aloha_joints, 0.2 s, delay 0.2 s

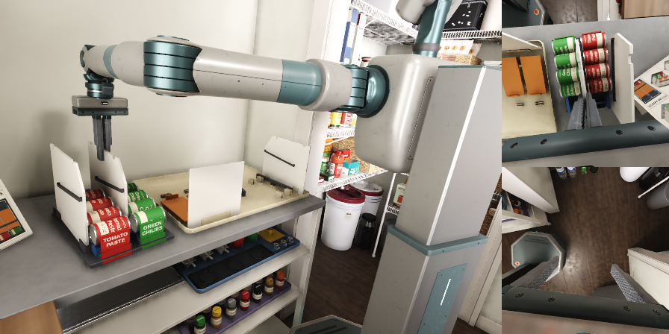R joints 22 110 -53 139 -100 57 -140, 278 -497 143, 0 0 -100, 0 -100 0, 128. L joints 83 98 -83 78 -89 90 4, 355 813 222, 0 0 -100, -40 92 0, 6. Torso joints 756. Base. Camera -527 752 467, 87 -40 -29, -39 -92 10
[1.447, 1.703, -1.444, 1.358, -1.555, 1.574, 0.070, 0.05, 0.379, 1.921, -0.925, 2.433, -1.754, 0.987, -2.447, 1.00, 0.756, 0.000, 0.000, 0.000]

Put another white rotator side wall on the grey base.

[1.446, 1.706, -1.446, 1.363, -1.554, 1.572, 0.072, 0.14, 0.379, 1.921, -0.925, 2.433, -1.753, 0.987, -2.447, 1.00, 0.756, 0.000, 0.000, 0.000]
